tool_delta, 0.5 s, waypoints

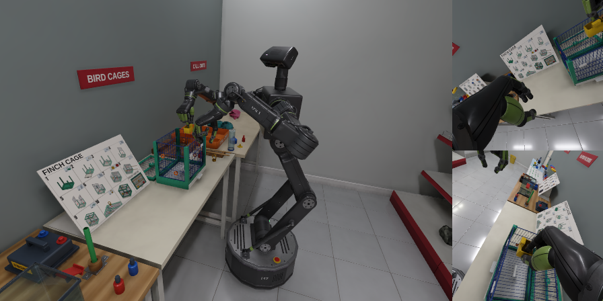R -174 378 1147, 16 98 -7, -48 2 -88, 0, tips 15 41 124, 17 54 126, 6 45 62, -10 43 56, -22 42 50. L -65 337 849, 1 100 -1, 100 -1 -3, 23, tips 15 -28 124, 23 -65 126, 6 -66 125, -10 -40 66, -21 -38 59. Base. Camera 691, 2 41 91, 100 -5 0

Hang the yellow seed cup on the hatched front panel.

R500555539503499478501t502509497i501491497m500500500r500500500l500500500 L501501500500500500500t500500500m500499500r500500500l500500500 B500500500
